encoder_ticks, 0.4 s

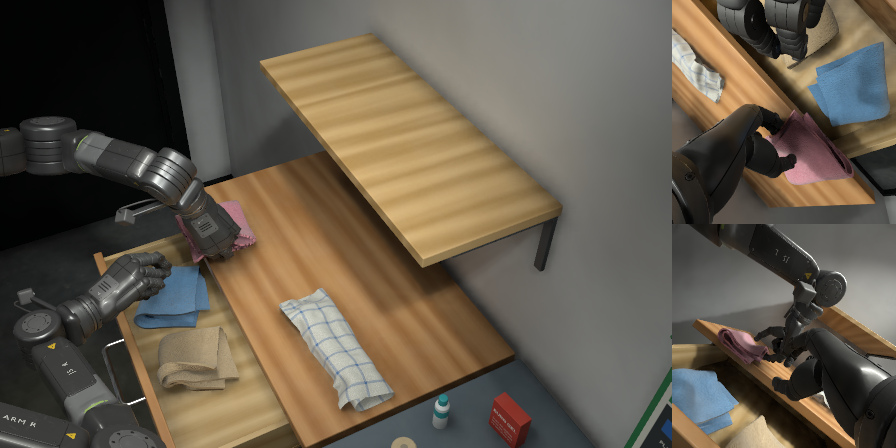R joints 74 33 -104 131 -31 -81 95, 455 5 842, 69 28 -67, 62 25 75, 22, tips 15 28 124, 23 65 125, 6 66 125, -10 40 66, -21 39 60. L joints 81 15 -70 83 -132 96 144, 587 90 824, 34 67 -66, -18 74 65, 27, tips 15 -26 124, 24 -68 125, 6 -68 126, -10 -40 66, -22 -39 59. Torso joints 190. Base. Camera 348 -911 1771, 32 66 -68, 89 -45 -1
2886,2420,863,3541,1700,1129,3127,22,15,28,124,23,65,125,6,66,125,-10,40,66,-21,39,60,2971,2222,1249,2995,549,3139,3691,27,15,-26,124,24,-68,125,6,-68,126,-10,-40,66,-22,-39,59,190,0,0,2048

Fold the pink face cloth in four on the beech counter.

2886,2420,863,3541,1700,1129,3127,23,15,28,124,24,66,125,6,66,125,-10,40,66,-21,39,60,2972,2217,1249,2993,549,3141,3693,26,15,-26,124,24,-68,125,6,-68,126,-10,-40,67,-21,-39,59,190,0,0,2048
